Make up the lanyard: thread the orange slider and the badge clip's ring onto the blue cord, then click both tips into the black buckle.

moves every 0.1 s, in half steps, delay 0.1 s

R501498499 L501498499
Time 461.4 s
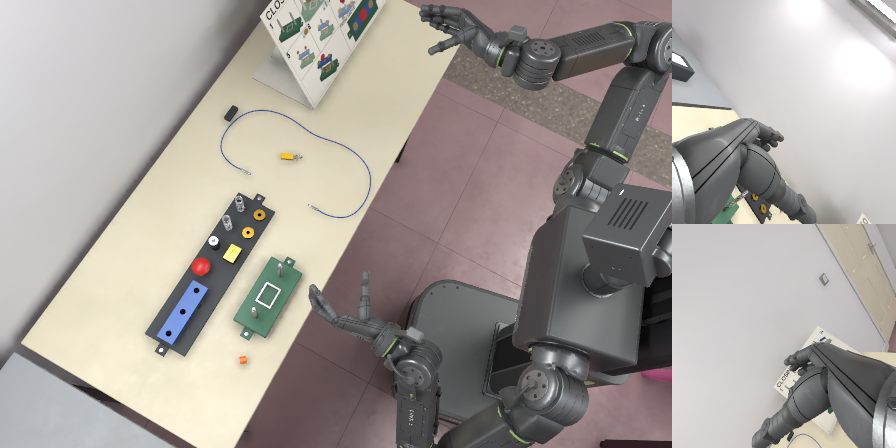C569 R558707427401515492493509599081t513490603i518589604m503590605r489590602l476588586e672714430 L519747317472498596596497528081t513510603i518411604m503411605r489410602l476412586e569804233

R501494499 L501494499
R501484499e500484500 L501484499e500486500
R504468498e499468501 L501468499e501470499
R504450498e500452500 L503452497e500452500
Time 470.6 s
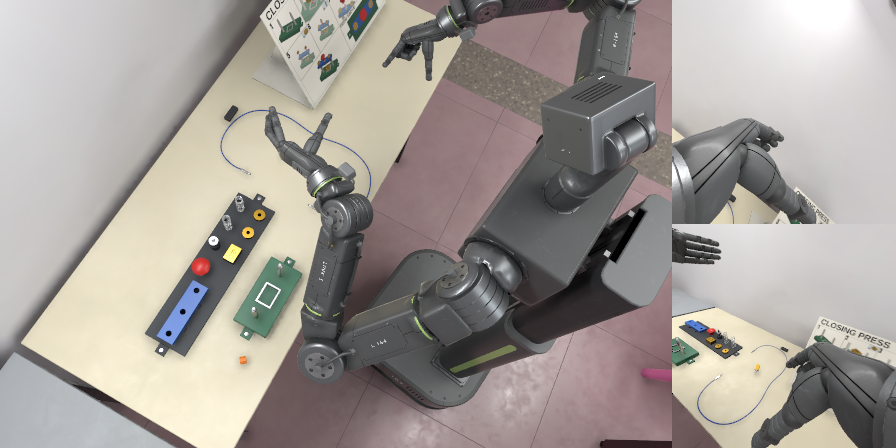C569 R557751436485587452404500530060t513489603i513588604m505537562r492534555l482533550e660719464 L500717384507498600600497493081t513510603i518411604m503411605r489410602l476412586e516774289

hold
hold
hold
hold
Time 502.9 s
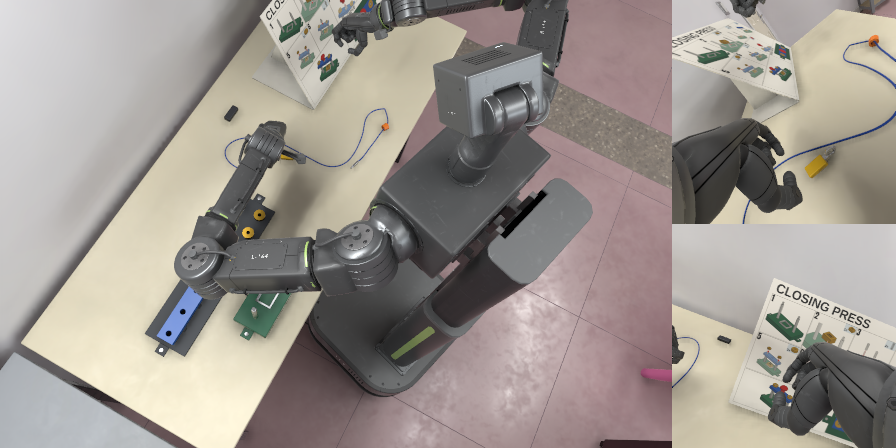C569 R525776467479594473421500561007t514526591i515553591m505537562r492534555l482533550e628725470 L487810418500600500491500400013t515479590i515442592m506463562r491466556l482467550e458757325

L514516496
L527532494500496500500
L532542494500494500500
L527548494500494500500
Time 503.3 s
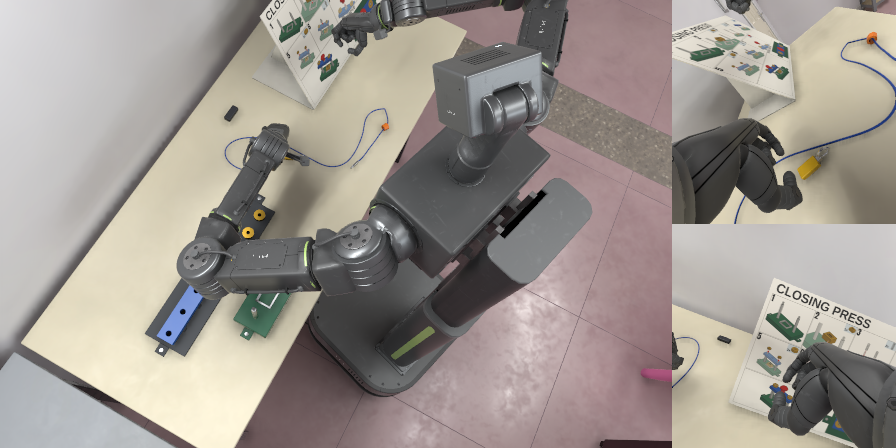C569 R525776467479594473421500561007t514526591i515553591m505537562r492534555l482533550e628725470 L490814417500600500493500400013t515479590i515442592m506463562r491466556l482467550e460760326

L517544496
L507536498
L504526498
L501516499
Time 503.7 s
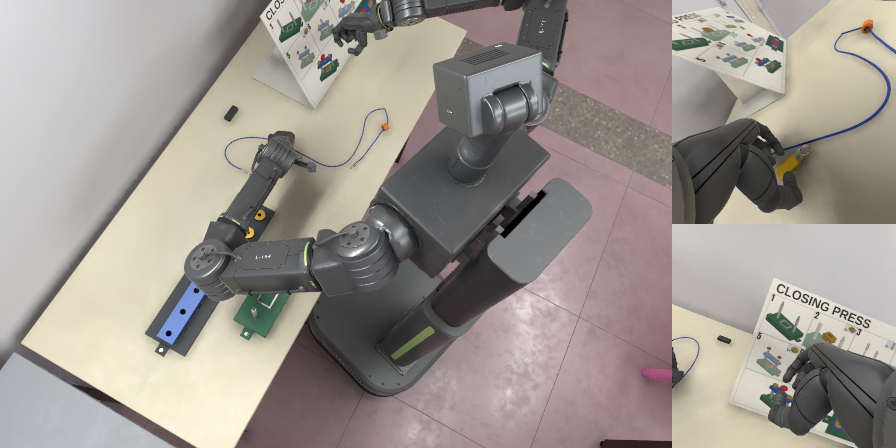C569 R525776467479594473421500561007t514526591i515553591m505537562r492534555l482533550e628725470 L492821417500600500495500400013t515479590i515442592m506463562r491466556l482467550e462764326

hold
hold
hold
Lt500498500i500503500
Lt500495500i500505500
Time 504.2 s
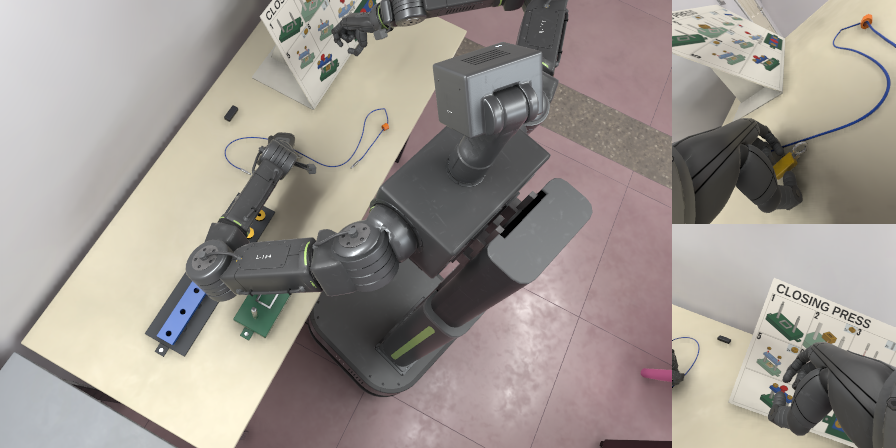C569 R525776467479594473421500561007t514526591i515553591m505537562r492534555l482533550e628725470 L492822417500600500495500400013t515479590i515443592m506463562r491466556l482467550e462765326

Li500505500
Li500505500
Li501505500
Lt500501500i500501499
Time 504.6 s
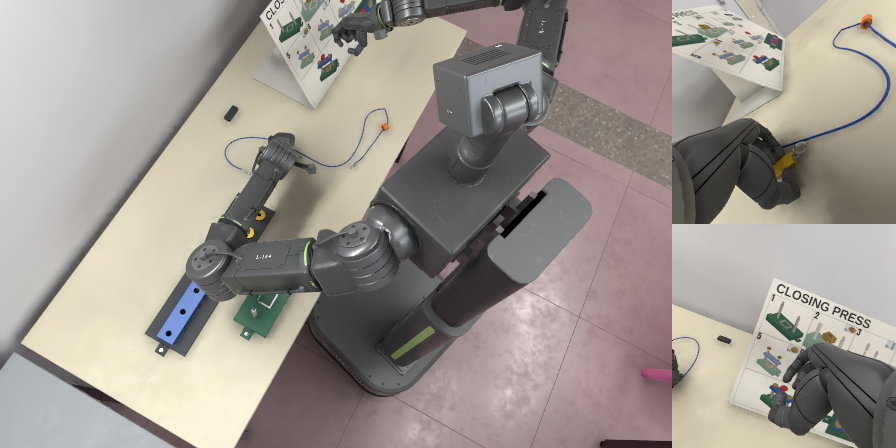C569 R525776467479594473421500561007t514526591i515553591m505537562r492534555l482533550e628725470 L492822417500600500495500400006t515474590i515448592m506463562r491466556l482467550e462765326

Lt500500499i500502498r500500499
Lt500497498i500504497m500500498r500500497l501500498
Li501504498m500500497
Lt501495499i501504499
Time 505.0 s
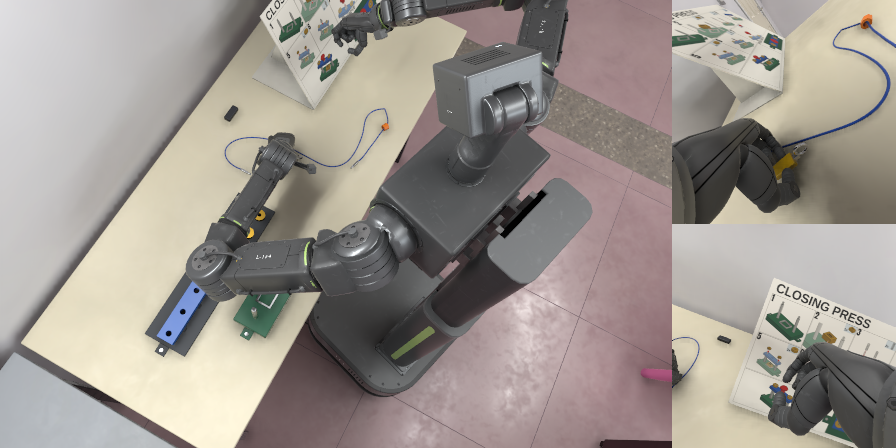C569 R525776467479594473421500561007t514526591i515553591m505537562r492534555l482533550e628725470 L492822417500600500495500400006t514474589i515449591m506463560r491466553l482467549e462765326

Li501505499m500500497r500500498l501500498
Lr500500498
Lm500500497r500500498l500500498
Lt500495498r500500498l500500498
hold
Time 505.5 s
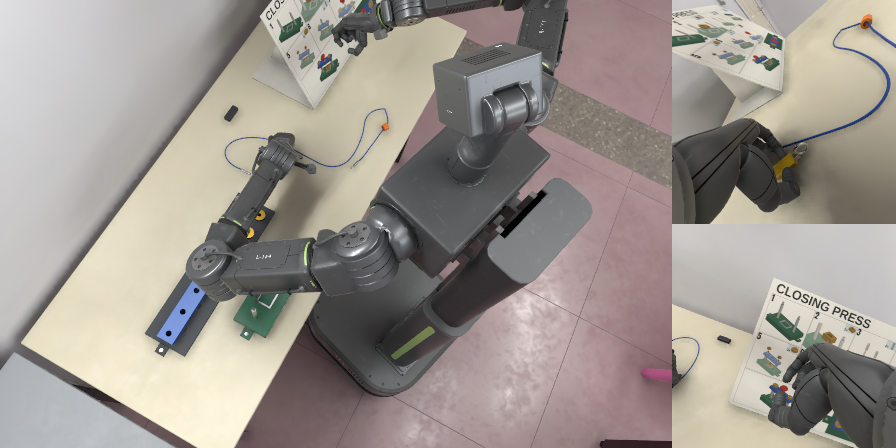C569 R525776467479594473421500561007t514526591i515553591m505537562r492534555l482533550e628725470 L492822417500600500495500400005t515474590i515450592m506463557r491466551l483467547e462765326

L500490497m500500498r500499498l500499498
L500474497501498499500
L497448492501494496500
L492422485502490491500i501506497m500499498r500499498l500499499
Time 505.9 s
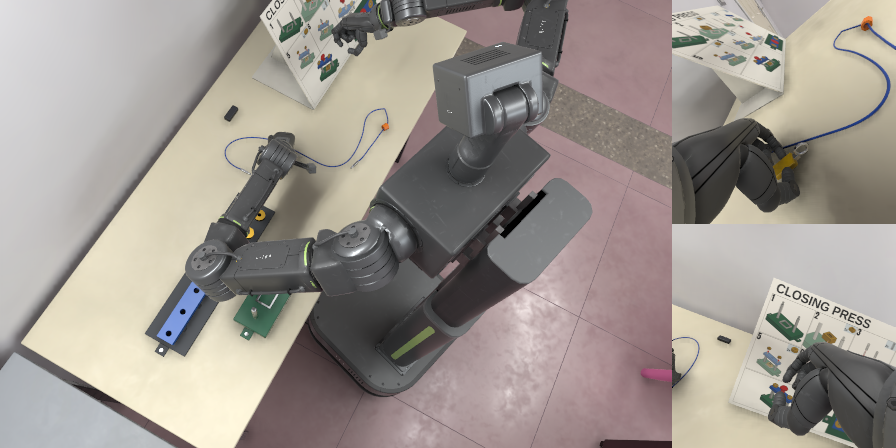C569 R525776467479594473421500561007t514526591i515553591m505537562r492534555l482533550e628725470 L492821417501600500495500400005t515474590i515449592m506463554r492466549l482466544e462764326

L481404467502486486500
L469402445502484483500
R494498492501502499500 L458404427502482480500e479432412
R482500484503504497500 L451410416503480479500e487424397
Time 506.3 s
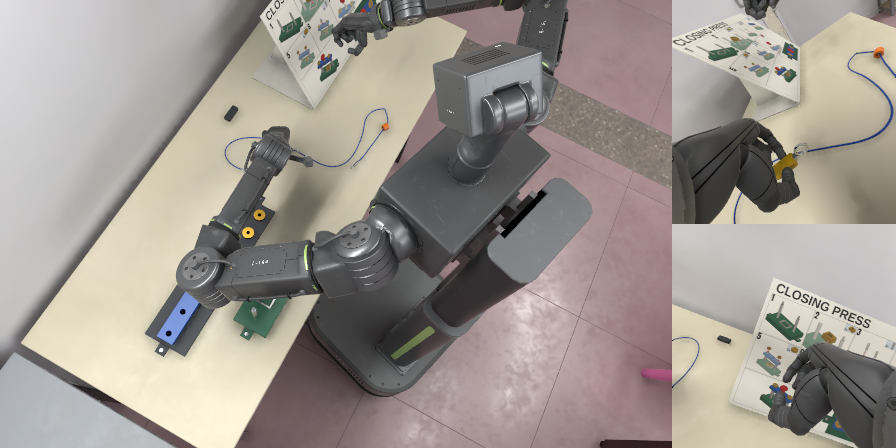C569 R525776467479594473421500561007t514526591i515553591m505537562r492534555l482533550e628725471 L489804411509600502504501400005t515474590i515450592m506462553r492465547l482465543e458755315

R461502468505508494500 L447418410503478476500
R439506451508514491500 L442434403503476476500
R418508435511518488500 L439452397503476476500
R406510425512520487500 L439472397503476476500
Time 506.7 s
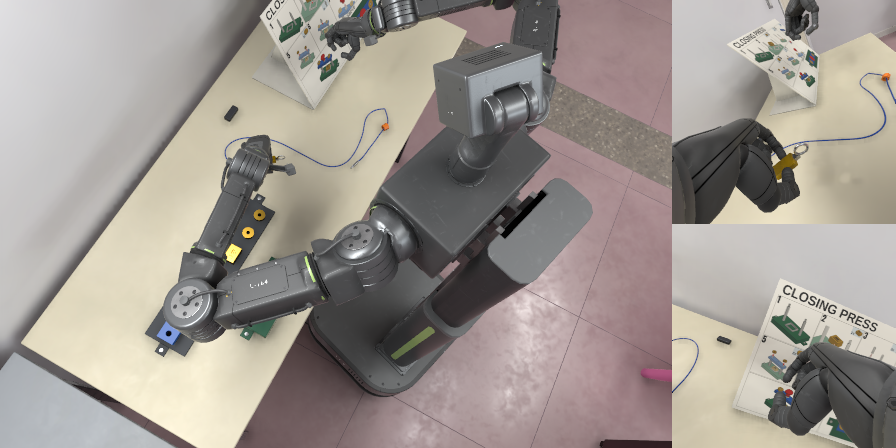C569 R518777462481595476425501566007t514526591i515553591m505537562r492534555l482533550e615724474 L480791396521598506517502402005t515474590i515450592m506462553r492465547l482465543e459742294

R401512422515522486500e332494503 L447484410503480479500
R398518422515522486500e325490486 L459492432501486484500
R399528426513522488500e318476464 L476496457501492490500
R400538432512522487500e324460445
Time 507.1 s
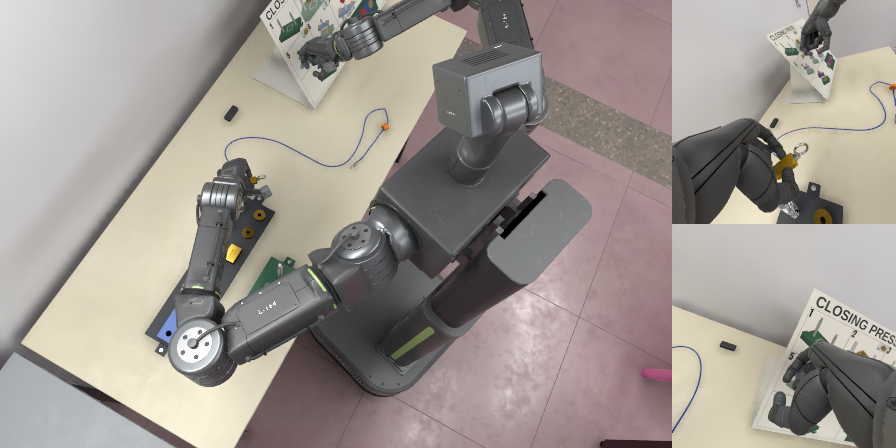C569 R501780449487598486434502575007t514526591i515553591m505537562r492534555l482533550e585723472 L472788382532594510528501404005t515474590i515450592m506462553r492465547l482465543e465734281

R403550440512520487500e329454425
R408560447512520487500e338468409
R410568454513518488500e357498405 L501498499
R411574458512518489500e378532405
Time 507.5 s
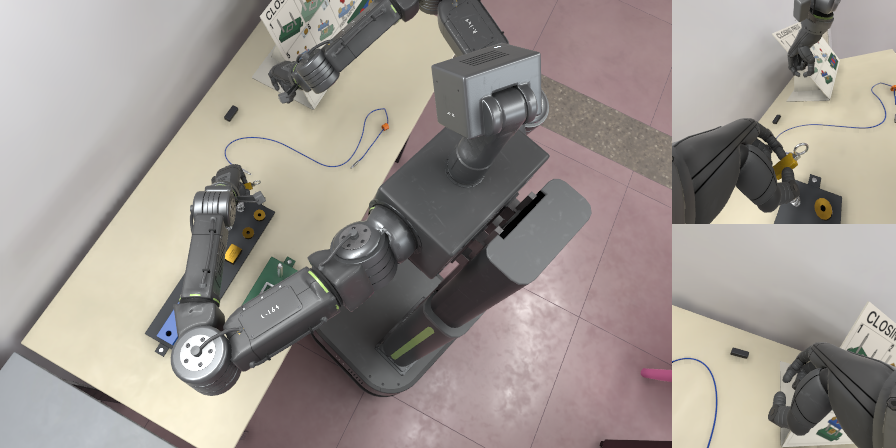C569 R484789439495600494444502583007t514526591i515553591m505537562r492534555l482533550e557717458 L471788380533594511529501404005t515474590i515450592m506462553r492465547l482465543e466733280

R424580465509514492500
R446582473507510495500e434580436 Le500504500
R469576483504506498500e464586460
R490562494e489570482
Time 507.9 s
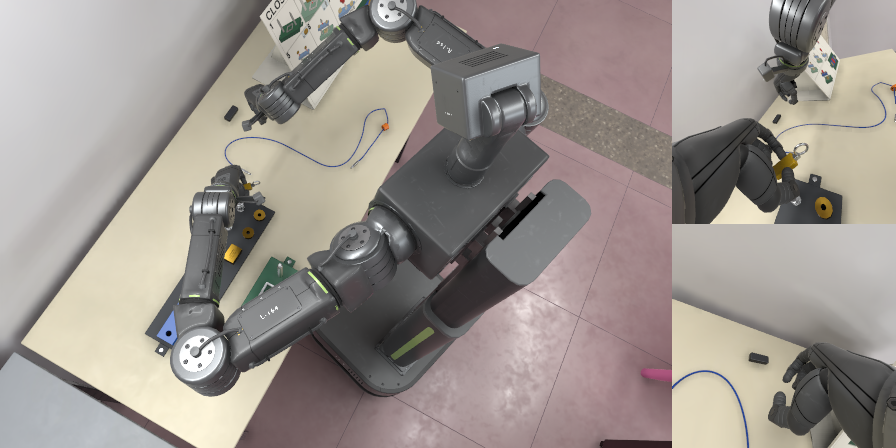C569 R472803434500600500451500587007t514526591i515553591m505537562r492534555l482533550e544728446 L470788380533594511529501404005t515474590i515450592m506462553r492465547l482465543e466734280

R500540500e498548493
R503520503500500500500e498528496
hold
R503502500 Lt502495498r500499499
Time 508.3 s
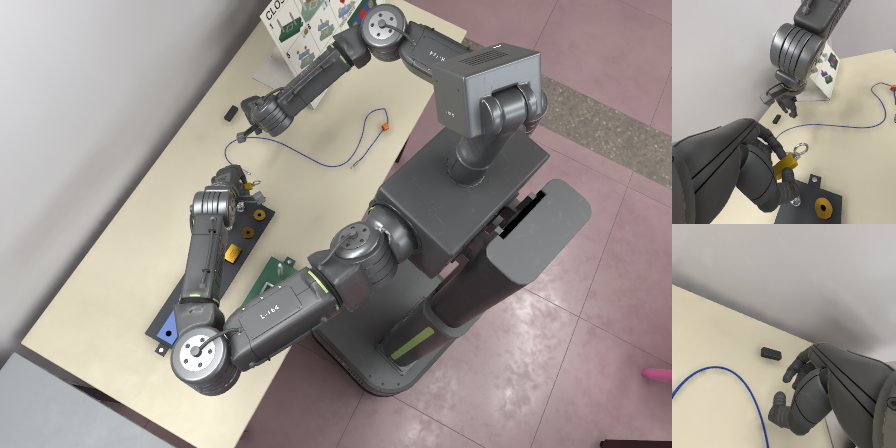C569 R471810433500600500452500588007t514526591i515553591m505537562r492534555l482533550e544734445 L471788380533594510529501404005t515474590i515450592m506462553r492465547l482465543e466734280

hold
hold
hold
hold
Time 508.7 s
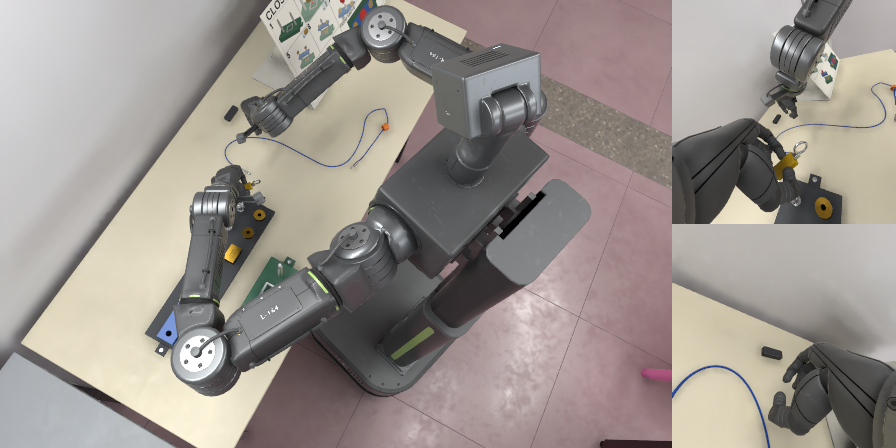C569 R471810433500600500452500587007t514526591i515553591m505537562r492534555l482533550e544735446 L471788380533594511529501404006t516474590i515450592m506462553r492464547l482465543e466734280

R504498501 L506498500
R506500502 L507498501
hold
hold
